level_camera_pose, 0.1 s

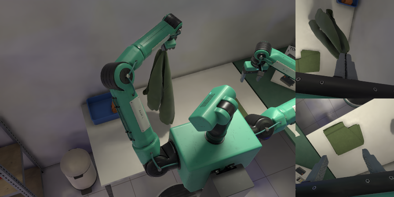R 545 1107 947, 1 100 0, -100 1 -6, 77. L 72 937 1015, -12 94 32, -31 -34 89, 2. Base. Camera 1650, -1 80 60, 100 1 0
R636777487501600500400501494077 L518734504488594532469466589002 B500500500

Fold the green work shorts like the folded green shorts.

L518734504488594532469466589000
